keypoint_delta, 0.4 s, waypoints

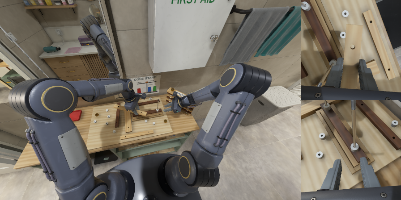R 117 621 445, -67 72 18, 26 -1 97, 32. L -91 566 382, 19 98 -6, -28 0 -96, 25. Base. Camera 743, 0 76 65, 100 0 0

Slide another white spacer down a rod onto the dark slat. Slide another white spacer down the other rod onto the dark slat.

R584400462517510464497510467 L624455540523500531483499517 B500500500
